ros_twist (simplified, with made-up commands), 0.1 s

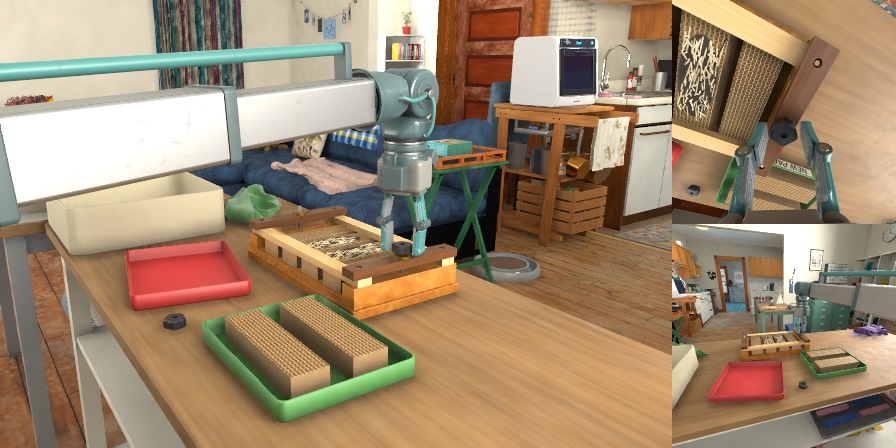R 905 170 902, 0 0 -100, 46 -89 1, 40. Camera 332 -503 1179, 53 80 -27, 83 -55 0

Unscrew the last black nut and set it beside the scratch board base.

twist: {linear: {x: 0.000, y: 0.000, z: 0.000}, angular: {x: 0.00, y: 0.00, z: 1.42}}
gripper: {position: 0.028}
